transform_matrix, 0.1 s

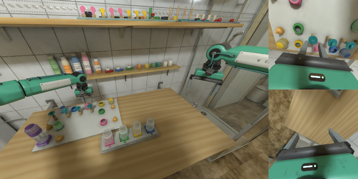R 581 -363 1168, 0 0 -100, 47 88 0, 110. L 671 381 989, -1 0 -100, -30 95 0, 38. Base. Camera 145 2 1458, 83 2 -55, 3 -100 0
right matrix: -0.883 0.469 -0.001 0.581 0.469 0.883 0.001 -0.363 0.001 0.000 -1.000 1.168; gripper: 0.110
left matrix: -0.953 -0.303 -0.006 0.671 -0.303 0.953 -0.002 0.381 0.006 0.000 -1.000 0.989; gripper: 0.038
base: 0.000 0.000 0.000

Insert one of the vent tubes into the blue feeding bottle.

left matrix: -0.953 -0.302 -0.006 0.671 -0.302 0.953 -0.002 0.381 0.006 0.000 -1.000 0.984
